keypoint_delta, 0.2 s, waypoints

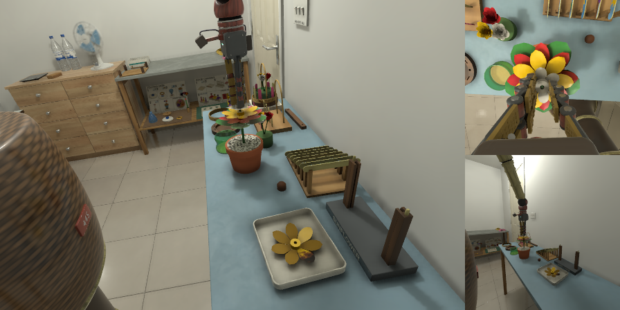R -13 255 695, 0 100 0, 22 0 -98, 20. Camera 489, -7 54 84, 99 12 0

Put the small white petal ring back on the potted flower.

R499505500503501493500501506
